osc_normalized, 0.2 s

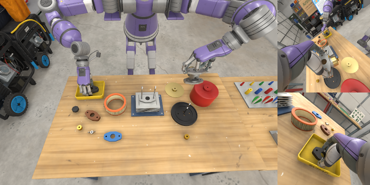R 466 -311 20, 0 0 -100, 100 0 0, 50, tips 15 14 125, 21 78 125, 4 78 126, -13 76 122. L 548 194 243, 0 0 -100, -1 100 0, 76, tips 15 -3 125, 23 -95 127, 7 -93 125, -10 -43 56. Base. Camera 939 -57 631, -59 2 -81, 3 100 1

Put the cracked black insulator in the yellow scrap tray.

[0.000, 0.000, 0.000, 0.000, 0.000, 0.000, -0.06, 0.000, 0.008, 0.000, 0.000, 0.000, 0.000, 0.000, 0.000, 0.000, 0.000, 0.000, 0.000, 0.000, 0.000, 0.000, 0.000, 0.000, 0.000, -0.27, 0.000, 0.000, 0.000, 0.000, 0.000, 0.000, 0.000, 0.000, 0.000, 0.000, 0.000, 0.000, 0.000, 0.000, 0.000]
